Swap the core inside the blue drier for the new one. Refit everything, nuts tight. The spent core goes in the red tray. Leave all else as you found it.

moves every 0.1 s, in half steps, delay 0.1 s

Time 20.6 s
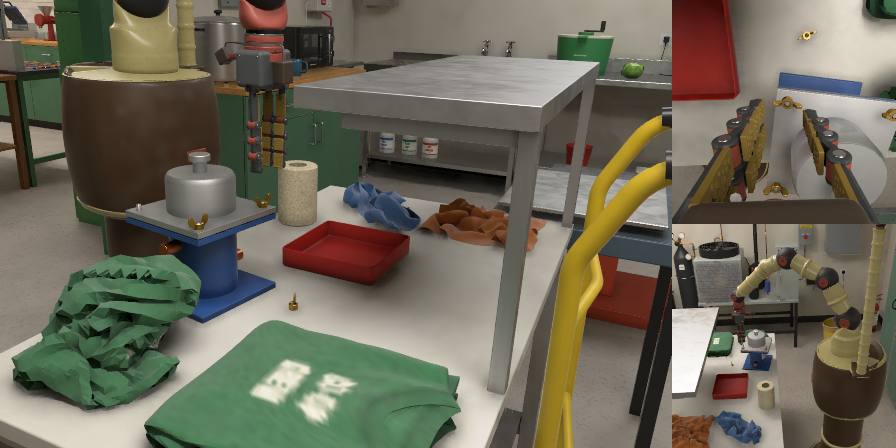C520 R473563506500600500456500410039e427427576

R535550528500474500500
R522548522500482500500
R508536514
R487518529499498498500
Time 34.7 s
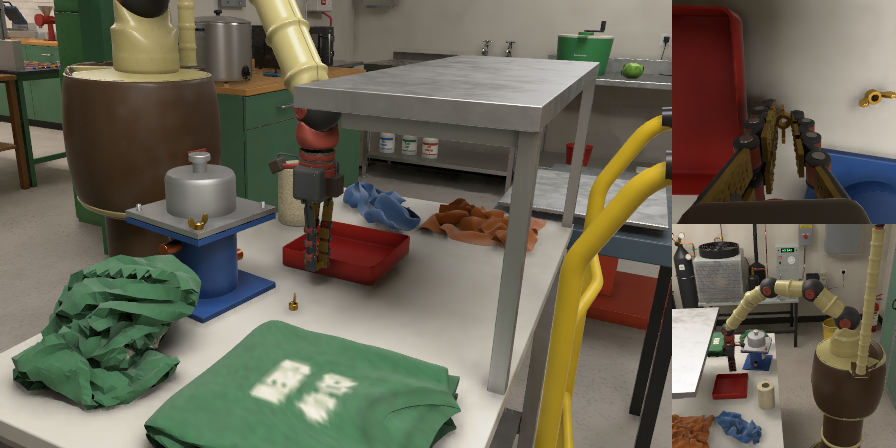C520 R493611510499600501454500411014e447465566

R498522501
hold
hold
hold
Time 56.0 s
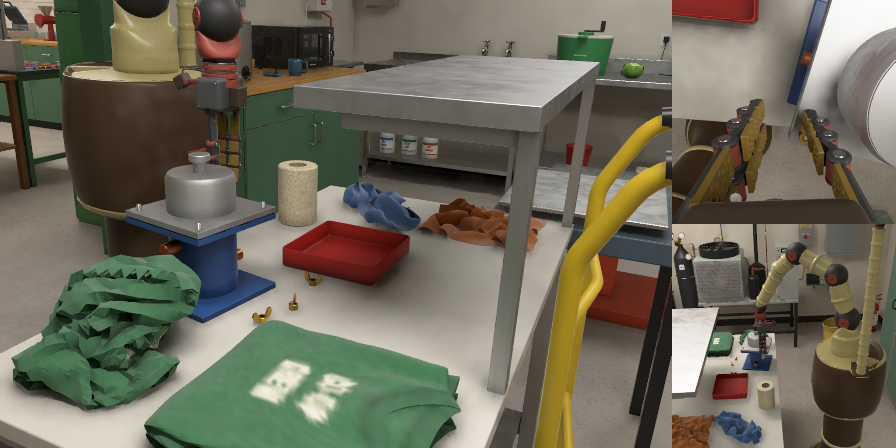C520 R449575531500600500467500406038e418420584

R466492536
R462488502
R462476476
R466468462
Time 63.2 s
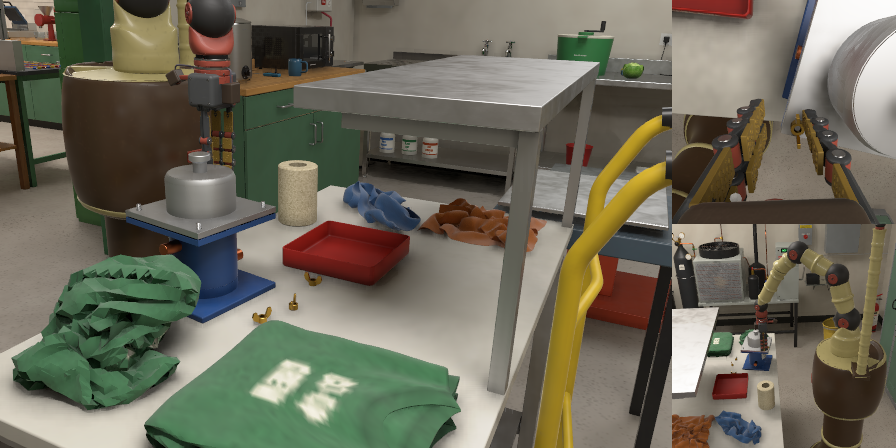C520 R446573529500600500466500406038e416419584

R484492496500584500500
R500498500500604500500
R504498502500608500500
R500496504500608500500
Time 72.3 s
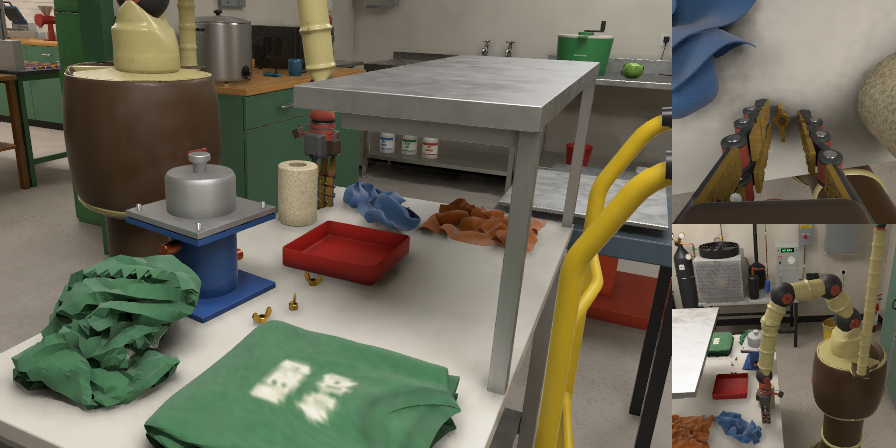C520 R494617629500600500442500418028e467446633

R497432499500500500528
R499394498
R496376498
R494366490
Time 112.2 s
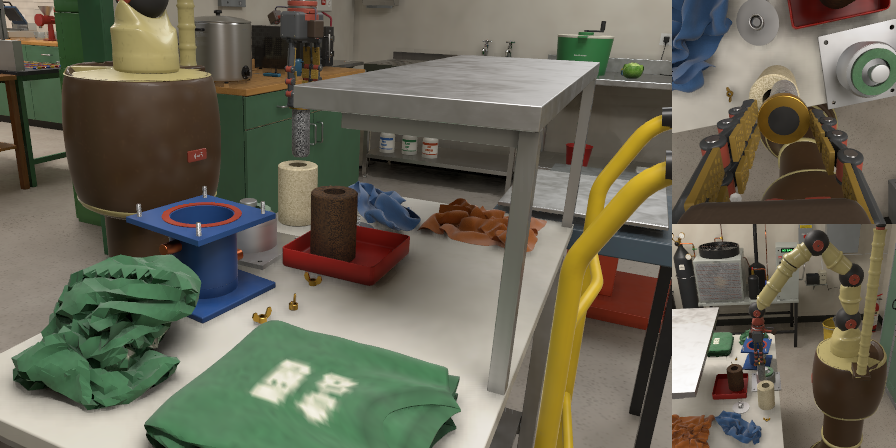C520 R483547596500600500441500419051e420399626

R487514533
R491522517
R498526504
R499526498500500500500
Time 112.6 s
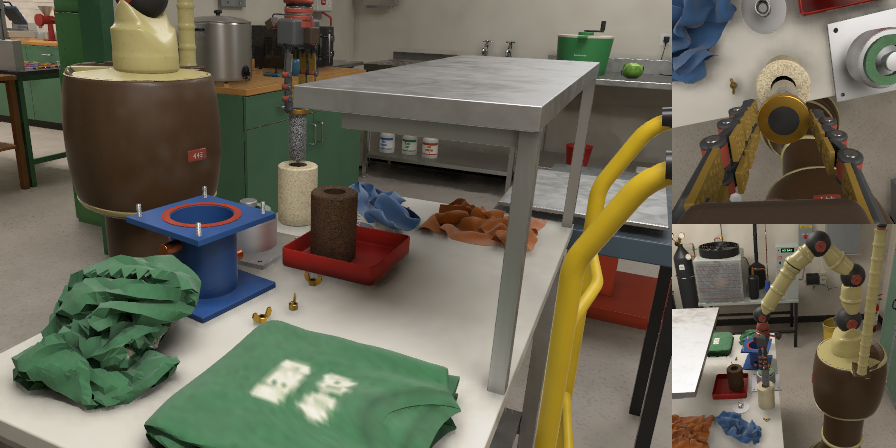C520 R481551602500600500441500419051e420400628

R497522499
R494512501
hold
hold
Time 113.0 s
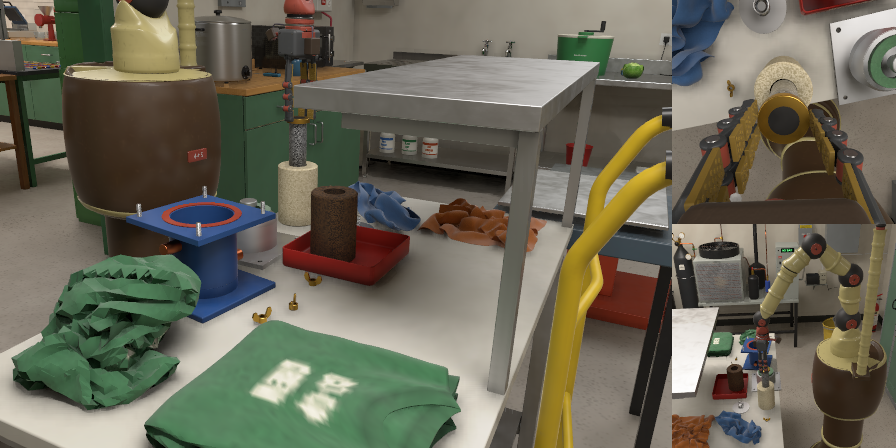C520 R481556602500600500441500419051e424402627

hold
hold
hold
R499496498
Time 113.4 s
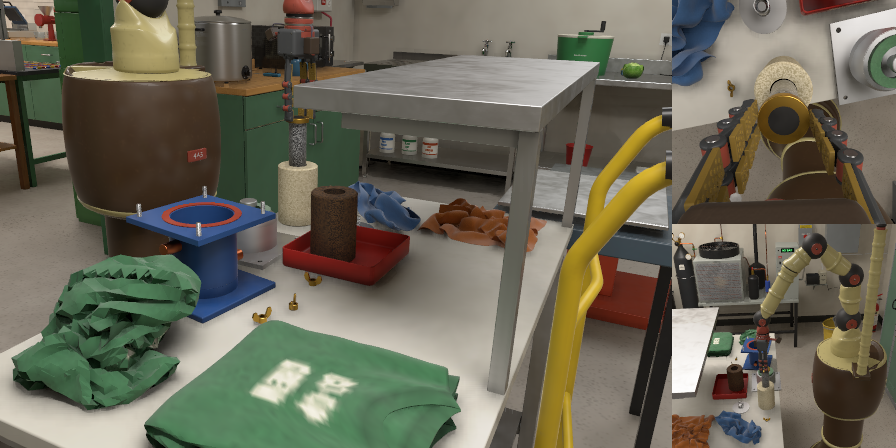C520 R481556602500600500441500419051e424402627

R499496498
hold
hold
R497530499
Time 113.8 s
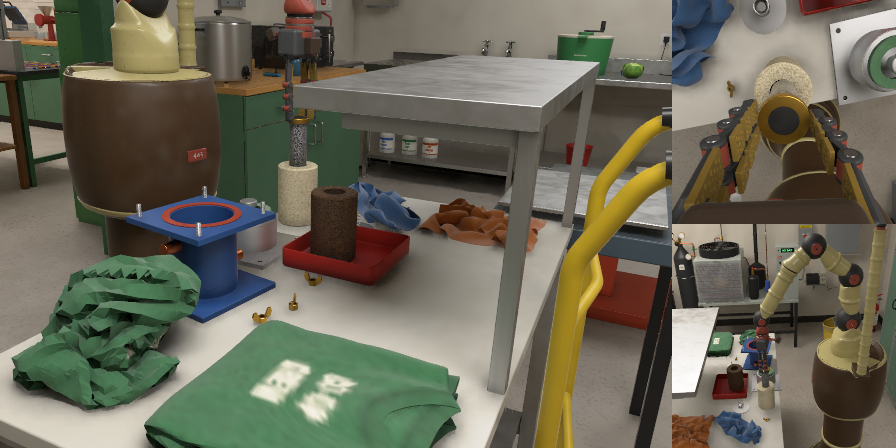C520 R481556601500600500441500419051e424402627

R497564499e553536476
R497592499e570552468
R499594498e570558468
R496582500
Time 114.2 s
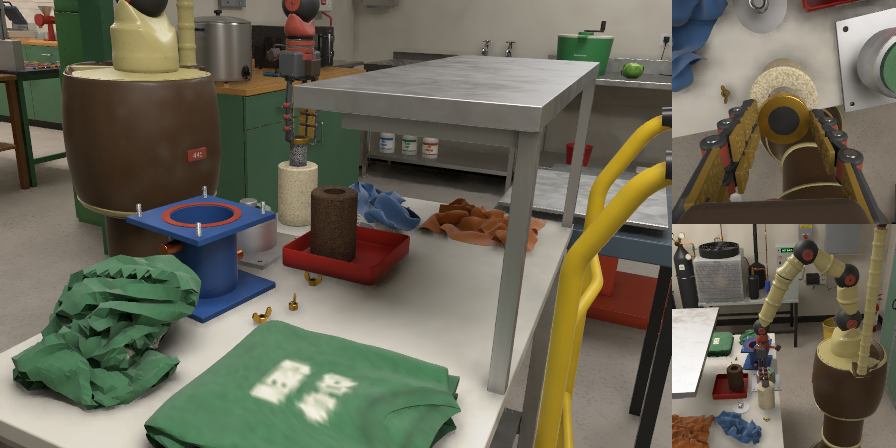C520 R481570601499600500441500419051e432408623

R496560500499500498517
R496530500
R496510500
hold
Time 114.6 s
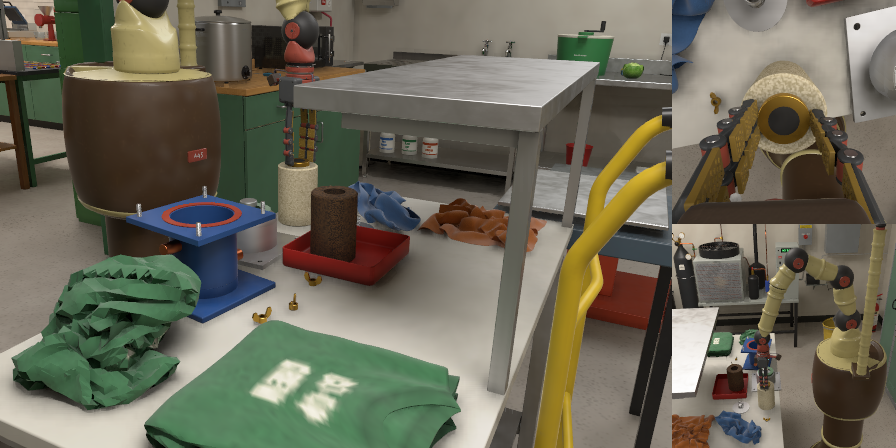C520 R481581601500600500441500419052e441417619

hold
hold
hold
hold
hold
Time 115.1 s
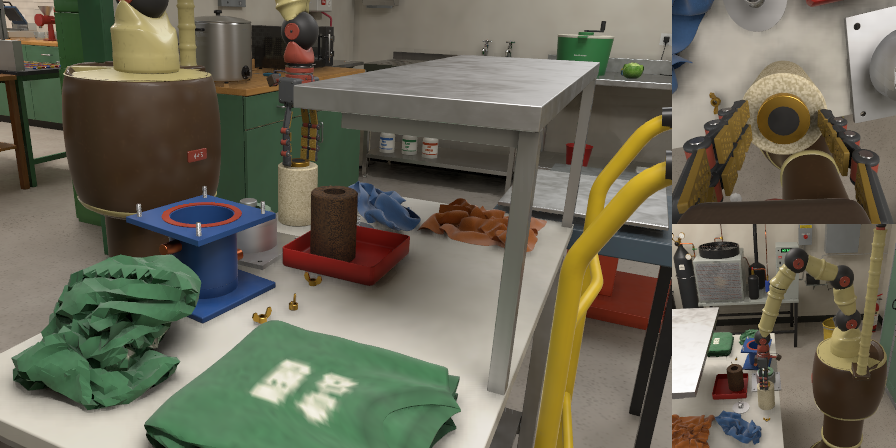C520 R481582601500600500441500419069e441417619

R496470498
R492444491500500500540
R481442467500500500540
R464464442502500499540
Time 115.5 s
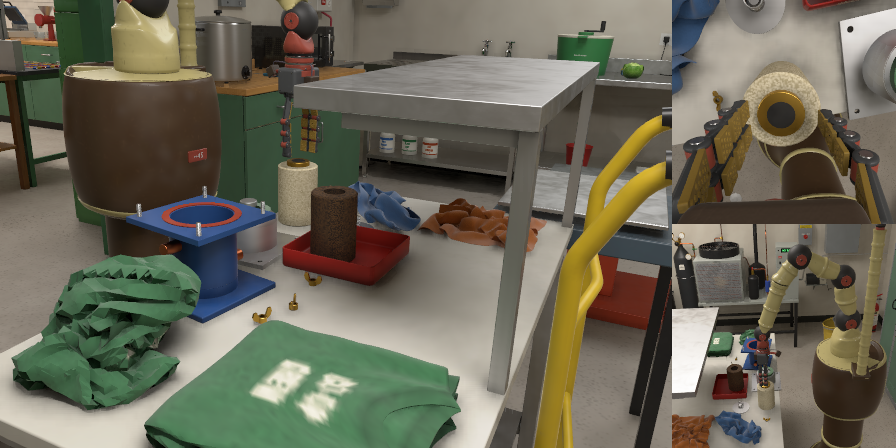C520 R481575600500600499441500419069e437413620

R453492412502500499540
R445516391500500500540
R439536385498500501537
R439544389
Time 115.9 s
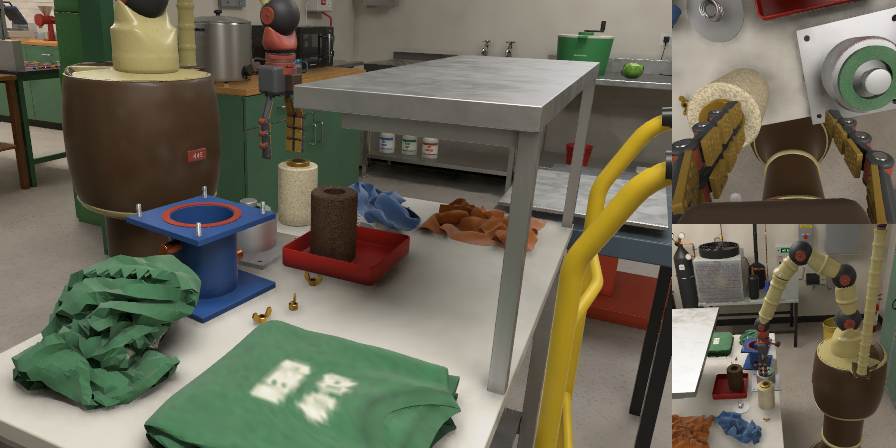C520 R471575581501600501441501419087e431412611

R443546399498500501500
R446546409
R458538429
R472528452
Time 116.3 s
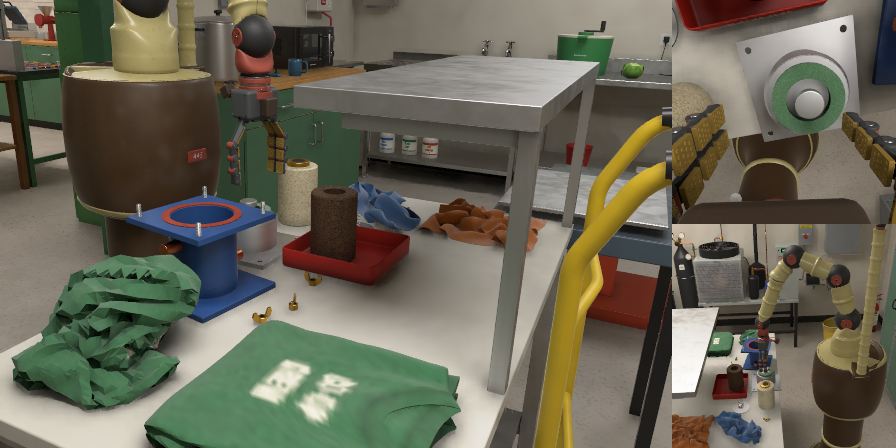C520 R461584562501600501441501419112e429420595

R486514476
hold
hold
R499496503
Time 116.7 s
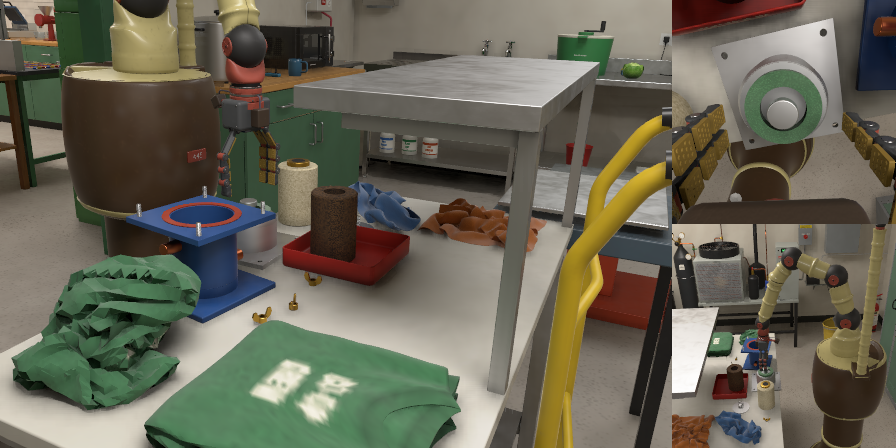C520 R458588555500600501441501419112e428424590

hold
hold
hold
R499496503
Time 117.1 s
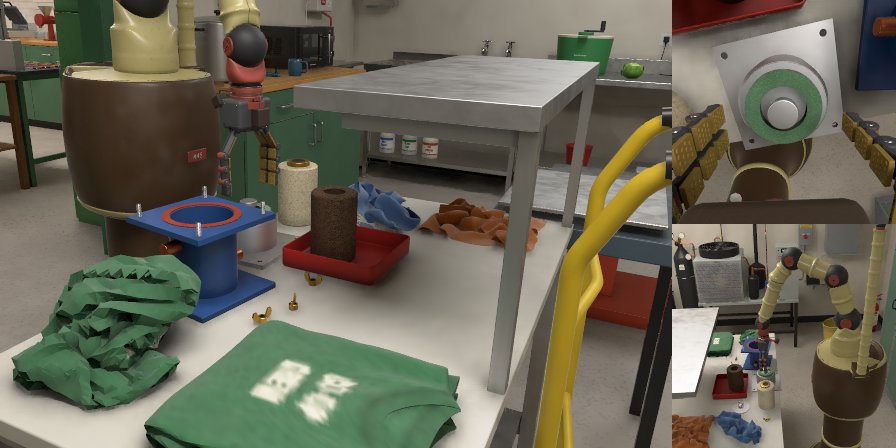C520 R458588555500600500441500419112e428424590

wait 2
R499498503
hold
R498512501
R496536500
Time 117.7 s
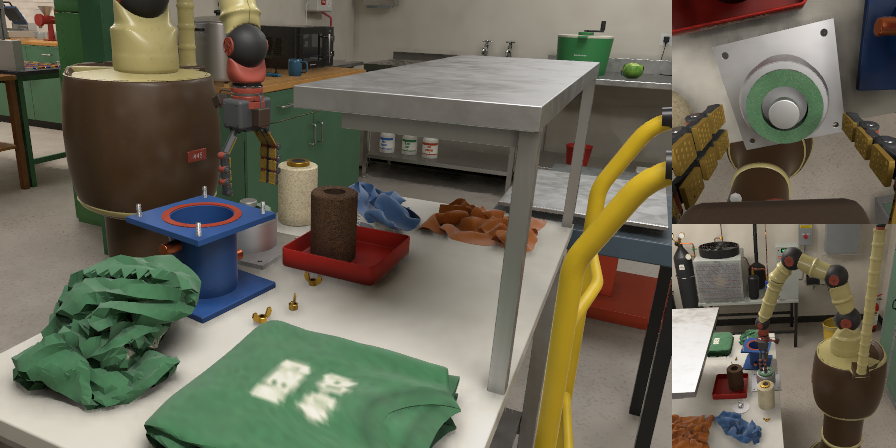C520 R458588555500600500441500419112e428424590

R494552501
R496550500
R497536502500500500460
R498516501499500498460
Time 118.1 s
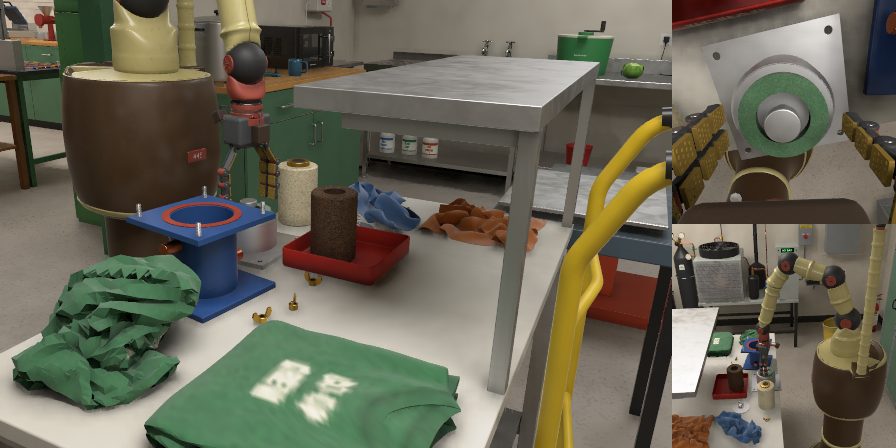C520 R457597555500600500441500419112e431431586

R499502503499500498460
hold
R497496502500500500460
R498496501500500500460
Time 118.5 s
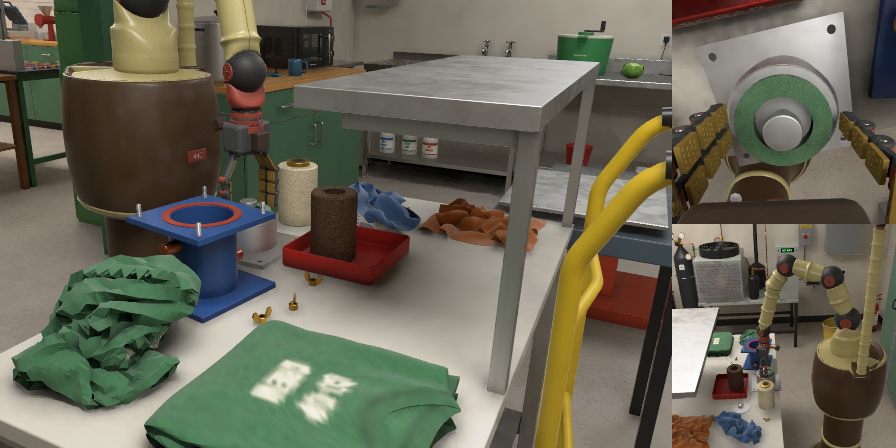C520 R457600555500600500441500419104e432433585

R500496500500500500460
R500498500500500500490
R498498501500500500490
R497498502498500501490
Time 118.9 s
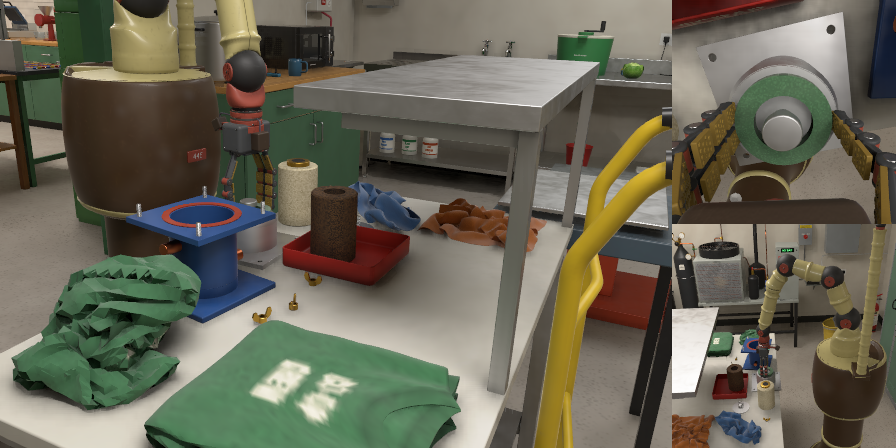C520 R457600555500600500441500419092e432433585

hold
R499498503500500500500
hold
R498498501
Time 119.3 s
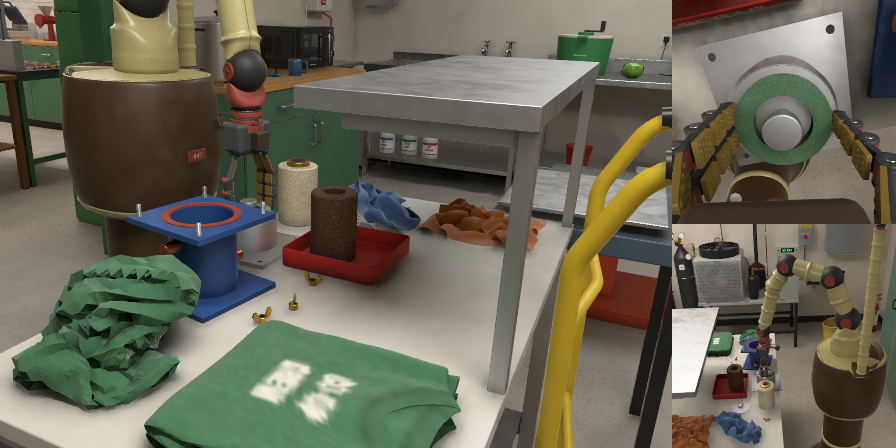C520 R457600555500600500441500419092e432432585

hold
R498484501
R498458501
R500430504
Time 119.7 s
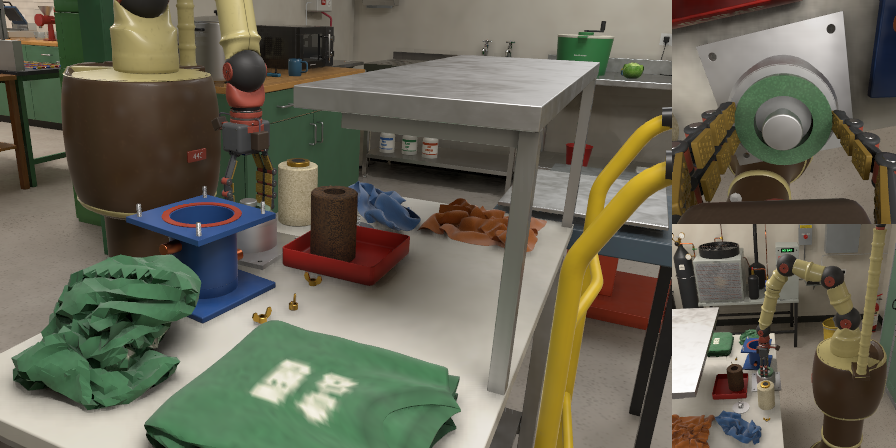C520 R457599555500600500441500419092e432432585

R505414513
R515416533
R530430559
R543450581
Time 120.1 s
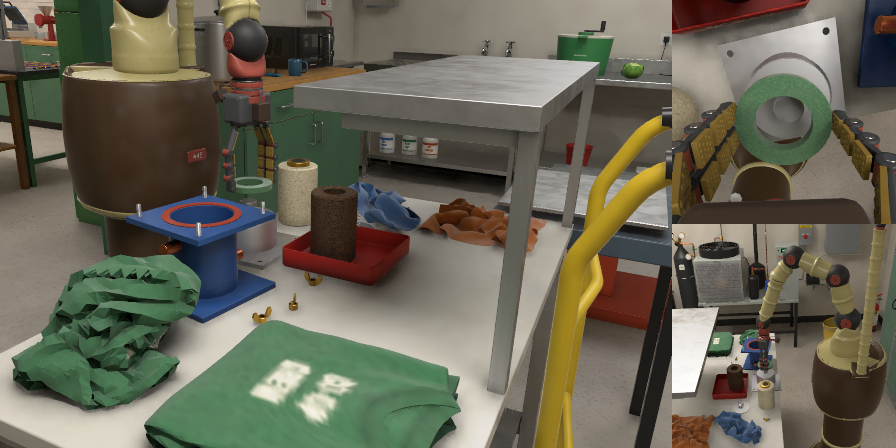C520 R459583558501600500441500419092e427420594

R552472600
R556486606
R555494609
R553496606
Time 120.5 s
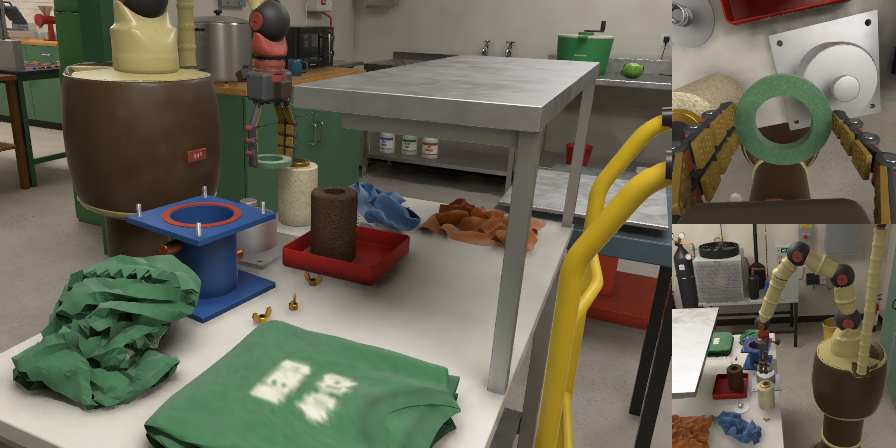C520 R469576577500600499441499419092e431414607

R548498597
R541498581
R528498560
R516498535502500499500
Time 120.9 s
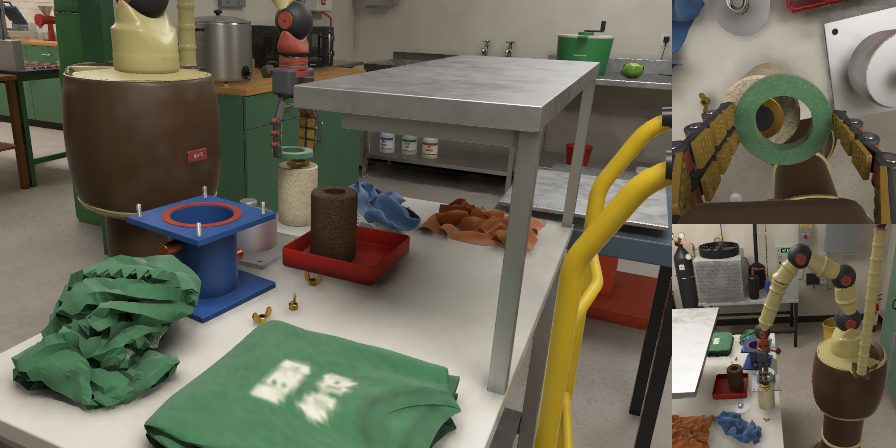C520 R479576597500600499441499419092e436413619

R505498513
R499498503
R497498499
hold
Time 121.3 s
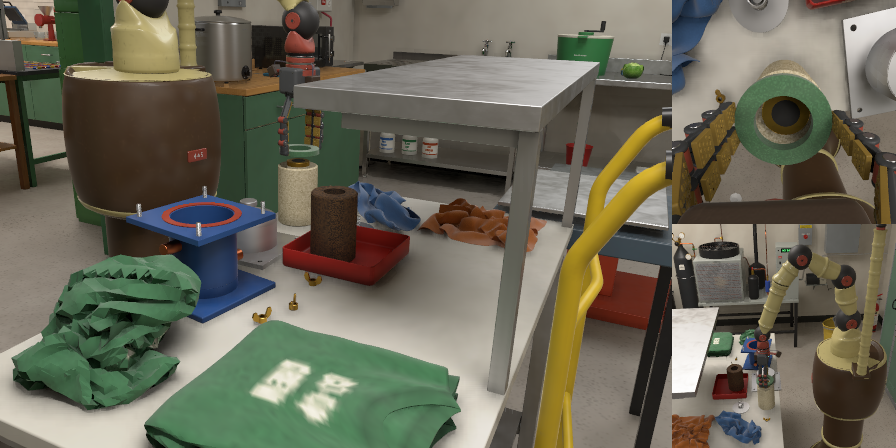C520 R481576602500600500441500419092e438413621

hold
R496510500
R495522499
R495528499
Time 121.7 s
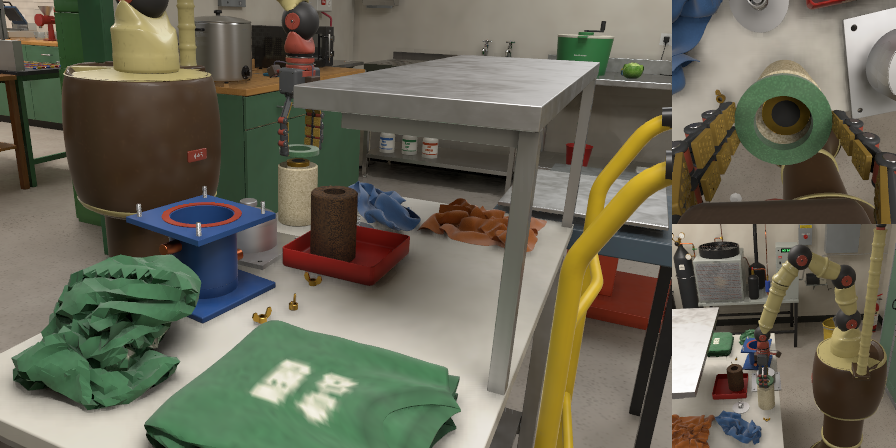C520 R481577602500600500441500419092e438414621

R499522498
R497510499
hold
hold
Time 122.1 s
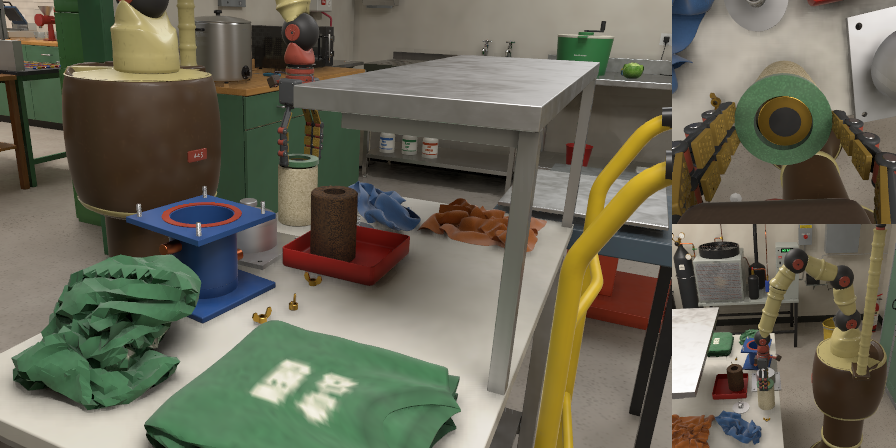C520 R481582602500600500441500419092e441417619

R496498500
hold
hold
hold
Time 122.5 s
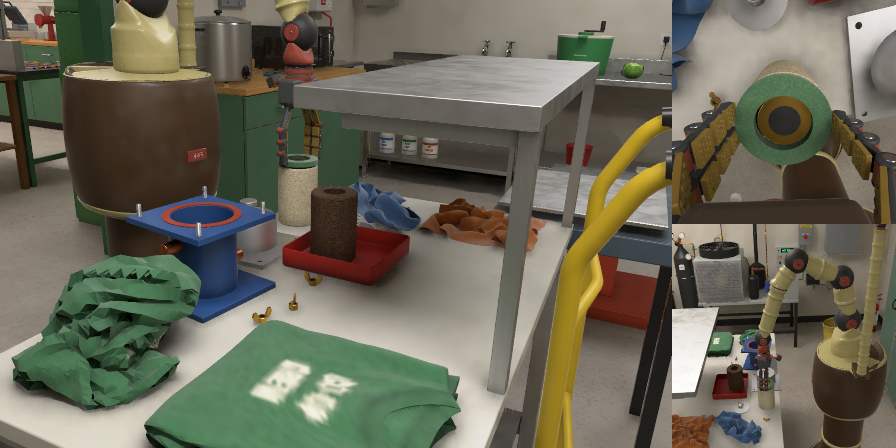C520 R481582602500600500441500419092e441417619

R496496498
hold
hold
hold
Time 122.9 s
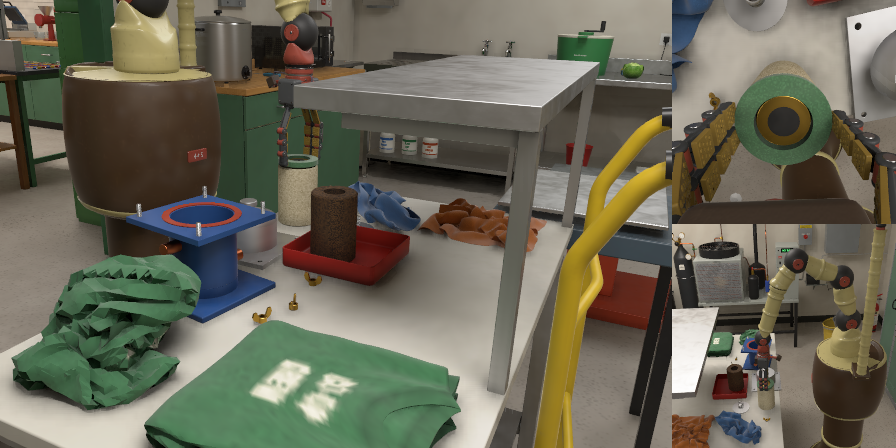C520 R481582601500600500441500419092e441417619

R498502501
R498504501500500500514
R497504499
hold
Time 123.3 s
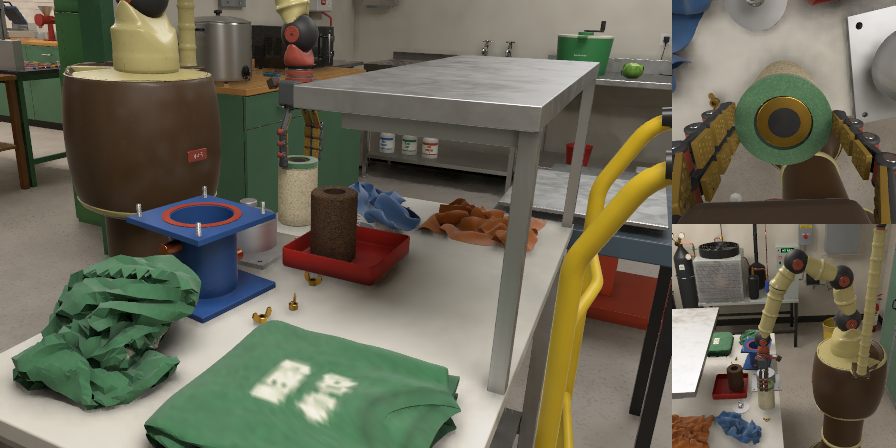C520 R481583602500600500441500419092e442418619

R496500500
hold
hold
hold
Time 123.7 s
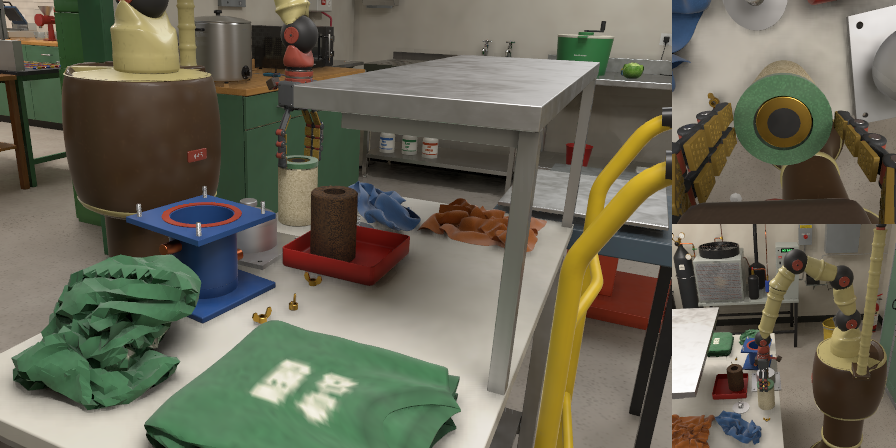C520 R481584602500600500441500419099e442418619

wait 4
R497496499
hold
hold
R496516498
R498532497500500500460
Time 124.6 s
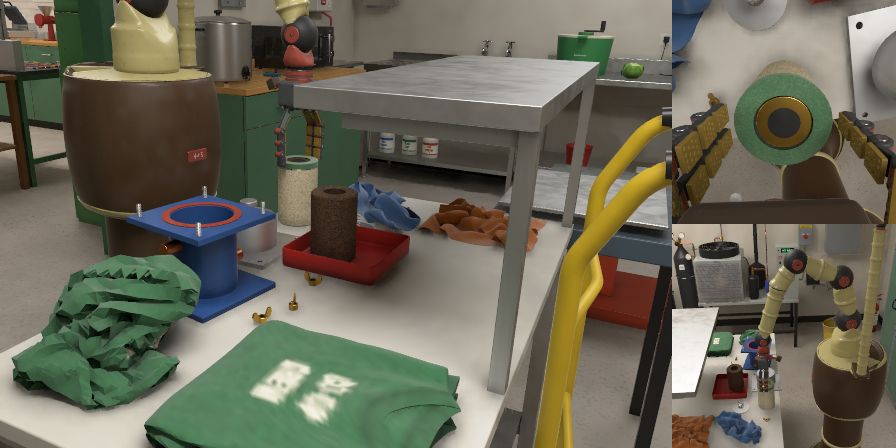C520 R481583602500600500441500419106e442418619

R498528497500500500460
R501508497499500498460
hold
R496494500502500499460
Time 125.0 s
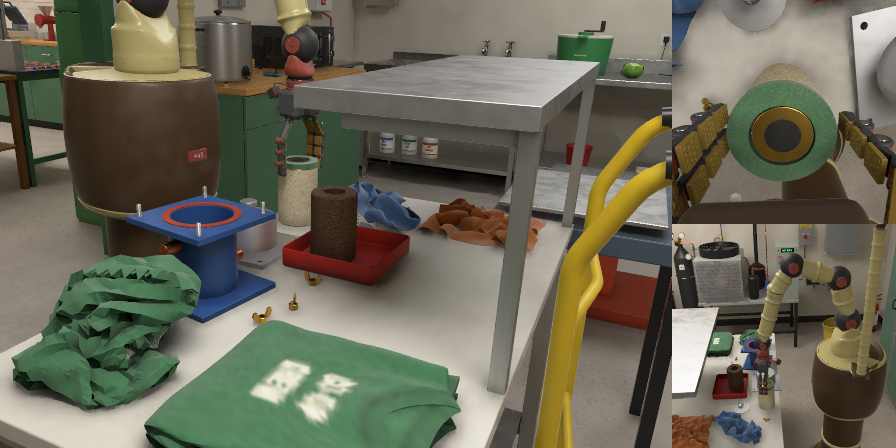C520 R481589601499600500441499419106e445422617

R497496499502500499460
R497498499500500500460
R497498499500500500490
R497498499500500500490
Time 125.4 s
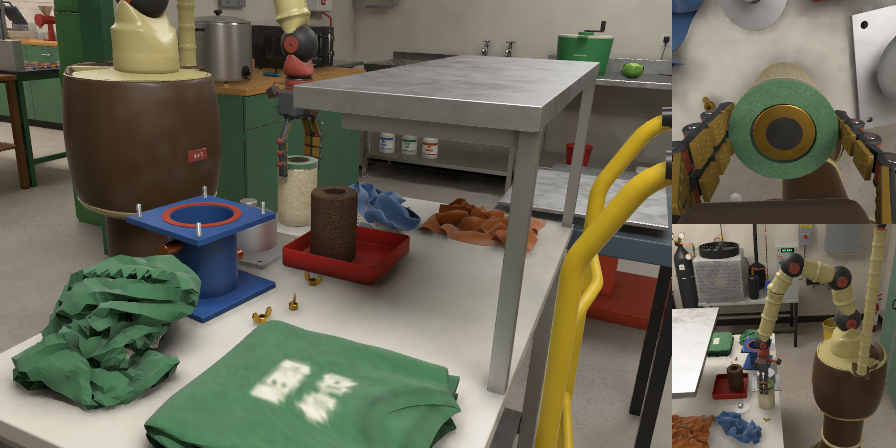C520 R481588601500600500441500419094e445422617

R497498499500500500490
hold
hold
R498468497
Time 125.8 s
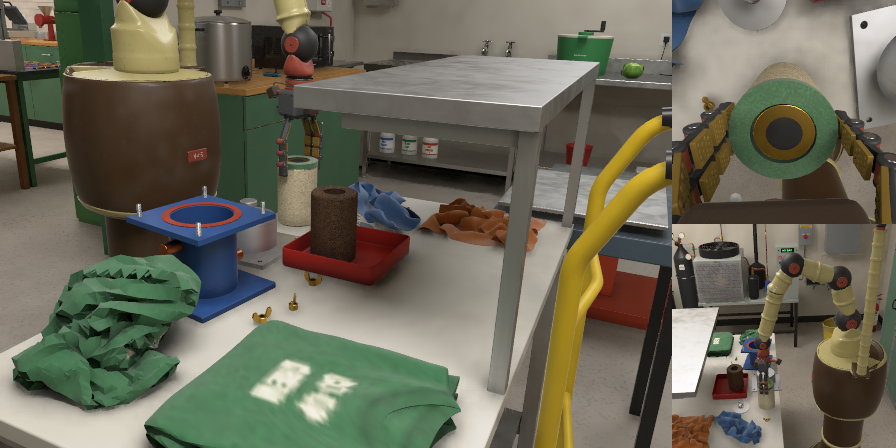C520 R481588601500600500441500419093e445422617

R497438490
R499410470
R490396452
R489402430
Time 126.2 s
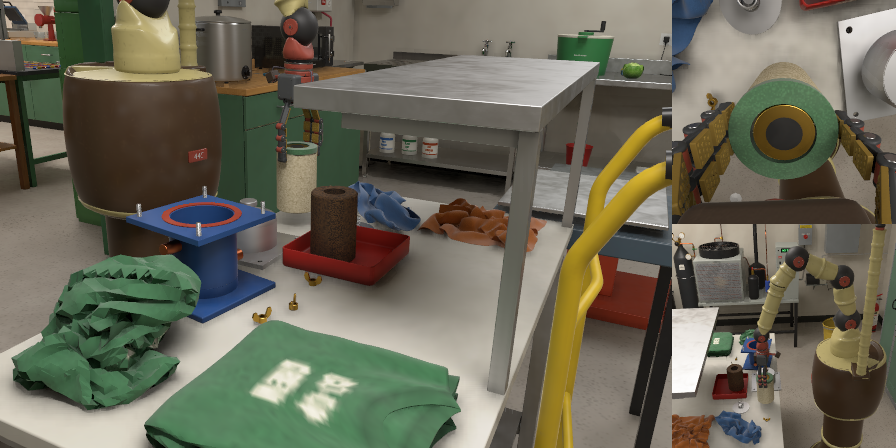C520 R481579599499600500441500419093e439415618

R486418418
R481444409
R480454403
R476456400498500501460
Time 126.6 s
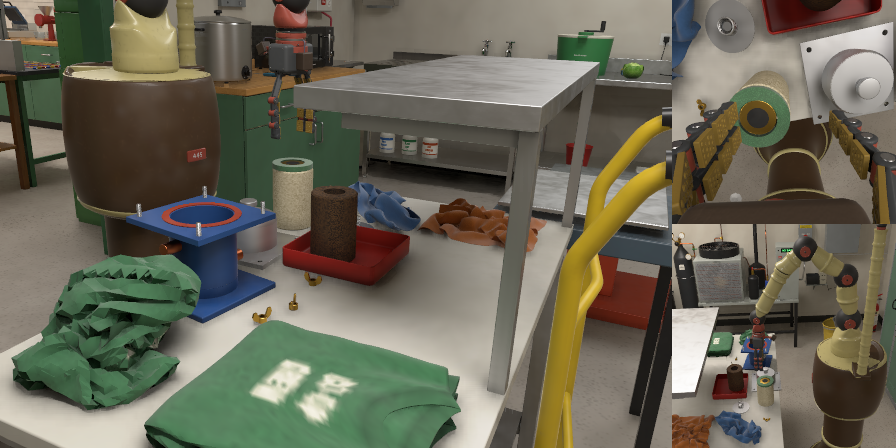C520 R478562580500600501441501419086e428407615

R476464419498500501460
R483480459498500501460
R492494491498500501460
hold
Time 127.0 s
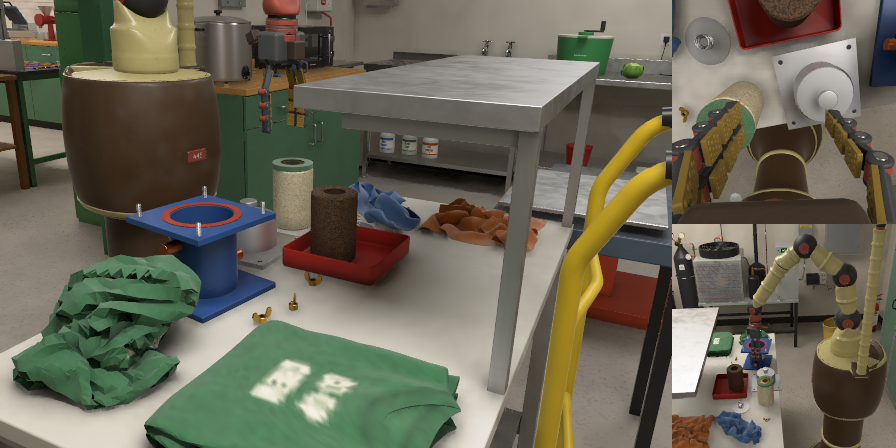C520 R474556567500600501441501419081e423406610

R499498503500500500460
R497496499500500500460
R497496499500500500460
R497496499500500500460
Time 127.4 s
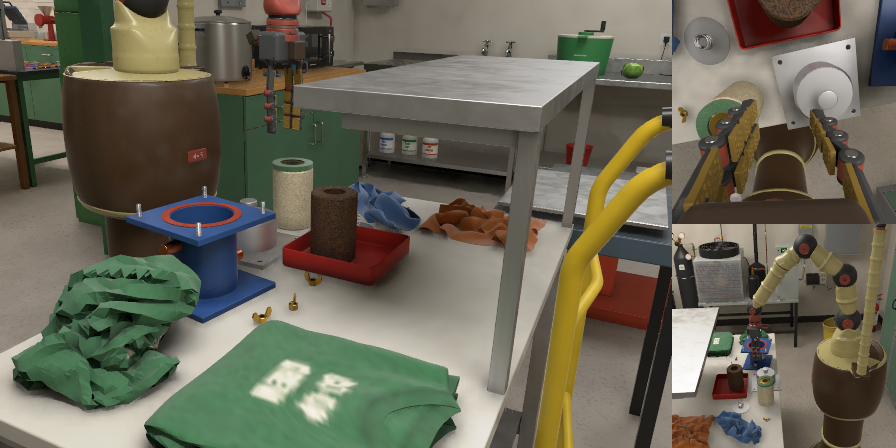C520 R475556567500600500441500419048e423406610

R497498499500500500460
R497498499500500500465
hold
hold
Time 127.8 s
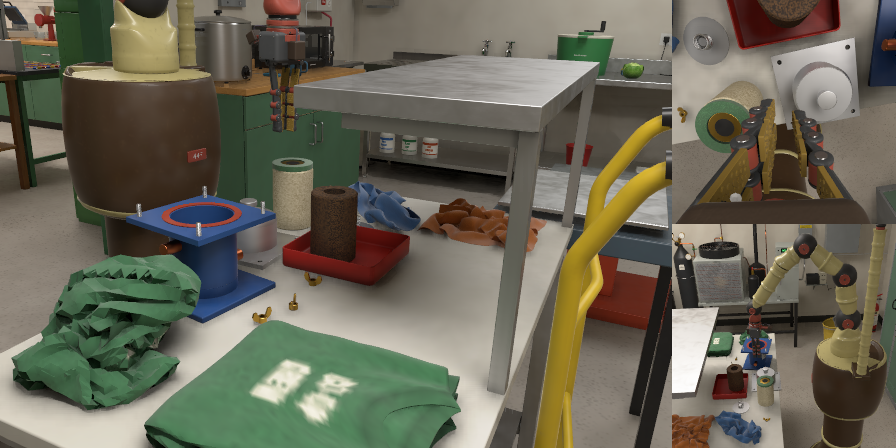C520 R474557567500600500441500419012e424406610

hold
R500510523500500500540
R505524548500500500540
R510542576500500500540
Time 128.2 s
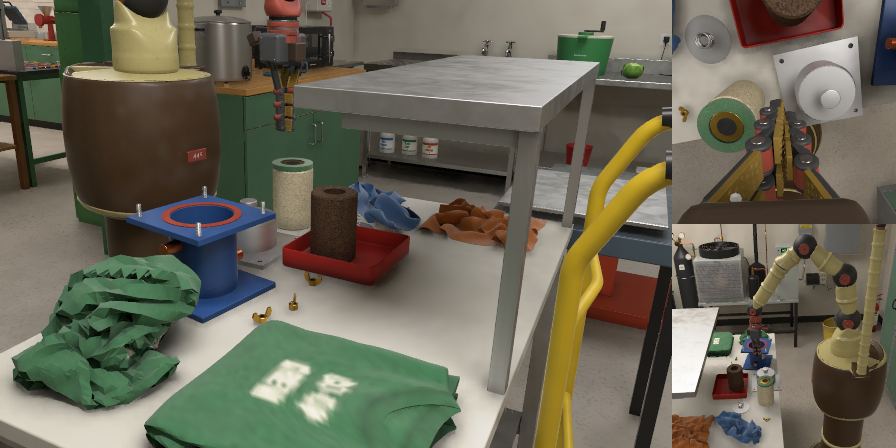C520 R475557569500600500441500419000e424406611

R513550590499500498540
R513552592499500498540
R509544583500500500540
R507532563502500499540
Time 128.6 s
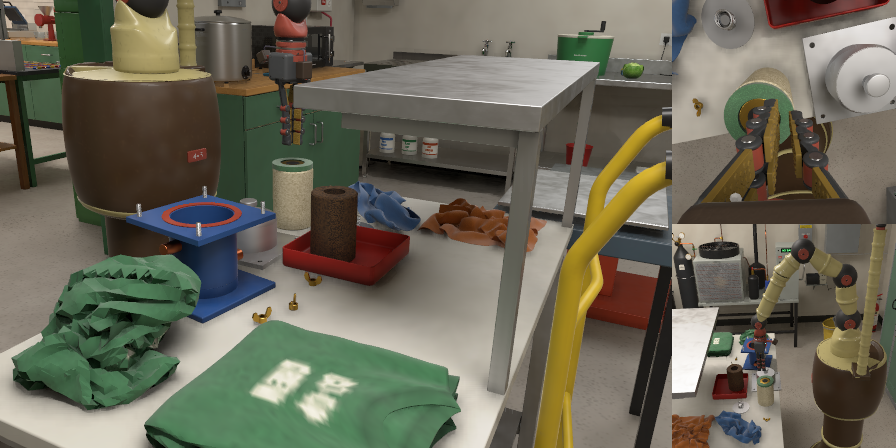C520 R477568586500600499441499419010e430409615

R504522542502500499540
R501510521502500499540
R497502506502500499540
R497498499502500499540
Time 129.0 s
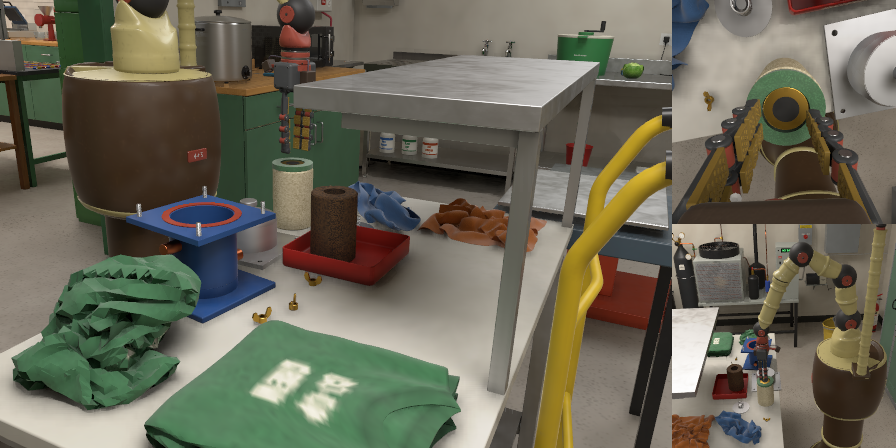C520 R479573596499600500441499419050e434411619

R497496499502500499540
R497496499500500500540
R497496499499500498540
hold
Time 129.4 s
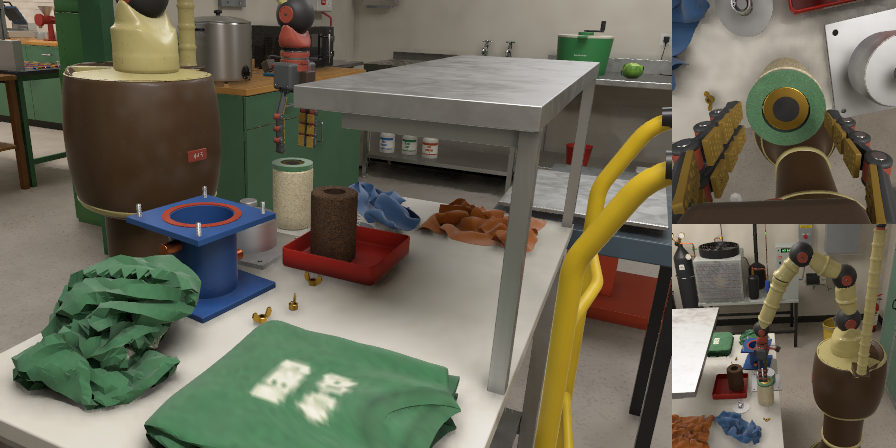C520 R479573595499600500441500419086e434411618

hold
R497498499
hold
hold
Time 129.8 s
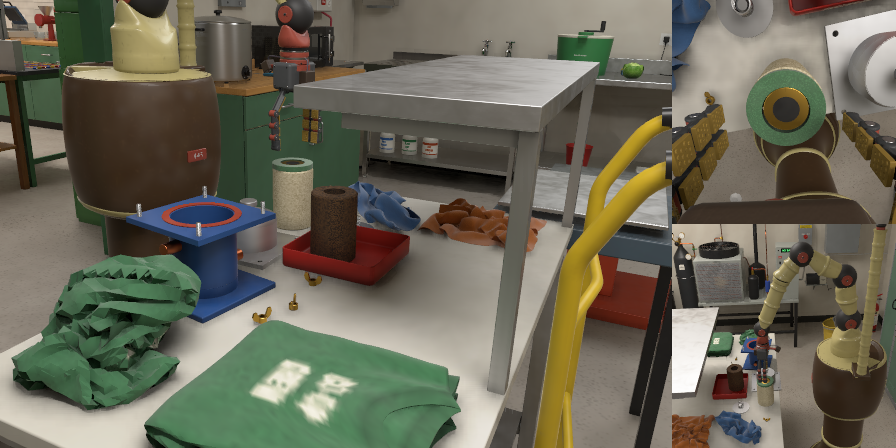C520 R479573596500600500441500419113e434411619

hold
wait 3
R495516499
R494538497
R494554497
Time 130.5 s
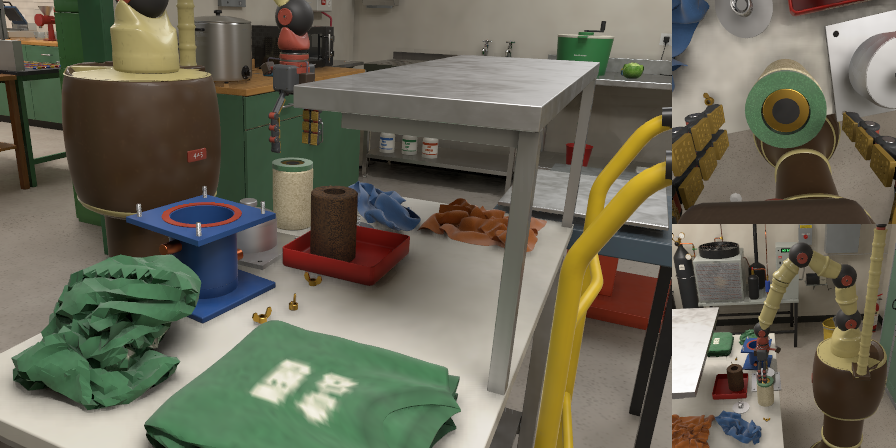C520 R479576595500600500441500419113e435412618

R498554497500500500500
R496546498
R496534500500500500460
R496516500499500498460
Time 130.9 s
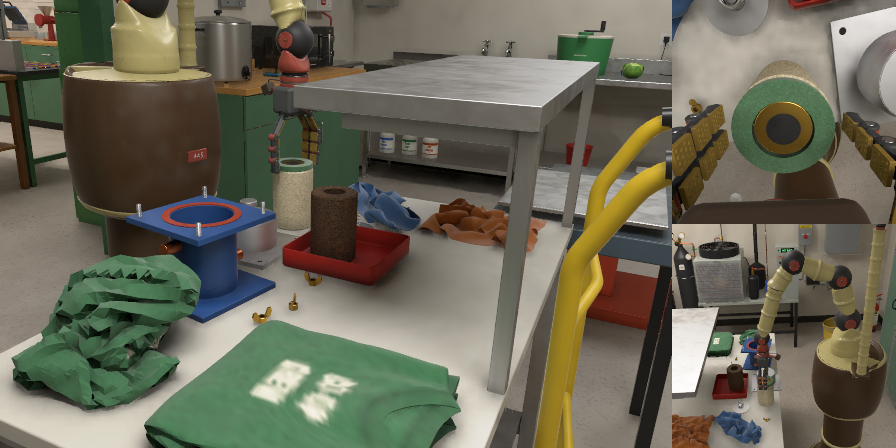C520 R478587595499600500441500419113e442420614

R497504499499500498460
R497498499
R497498499500500500460
R497498499500500500460
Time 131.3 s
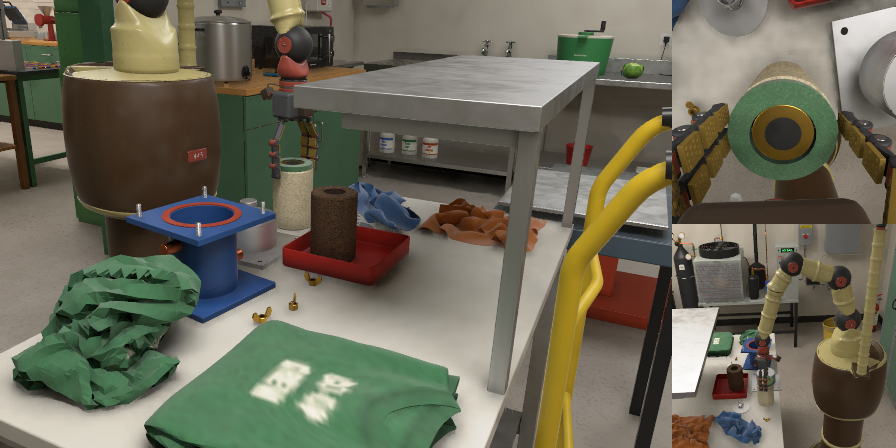C520 R478589595500600500441500419101e443422613

R497496499500500500460
R497496499500500500490
R497496499500500500490
R497496499500500500490
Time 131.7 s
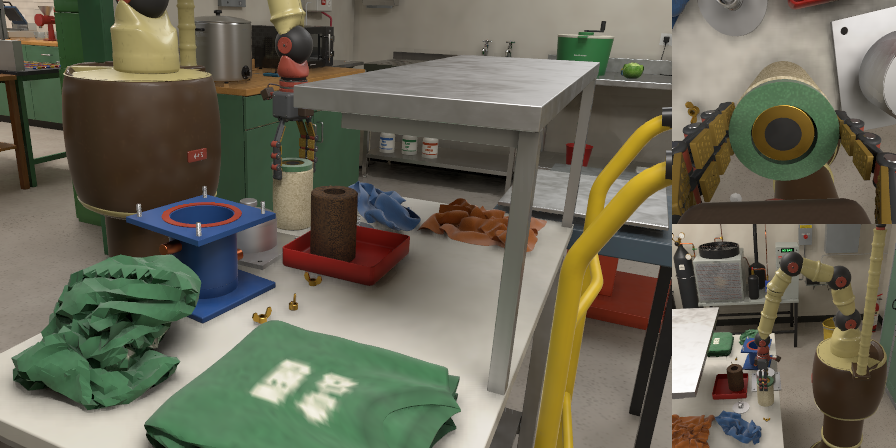C520 R478589595500600500441500419093e443422613

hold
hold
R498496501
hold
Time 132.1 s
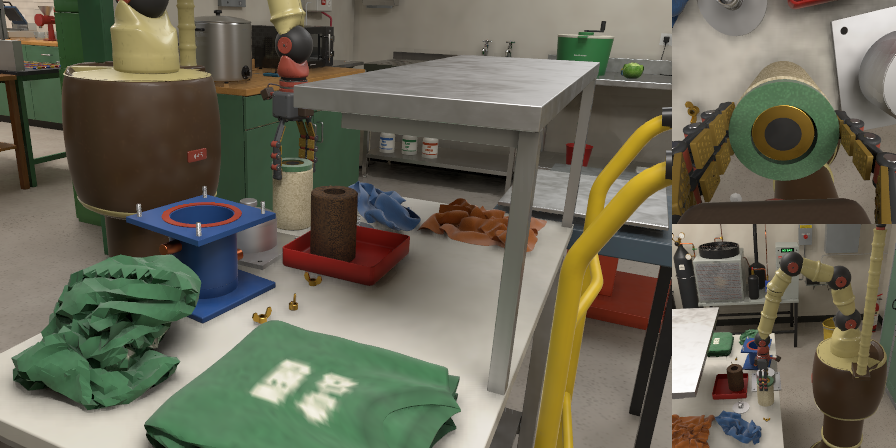C520 R478589595500600500441499419093e443422613

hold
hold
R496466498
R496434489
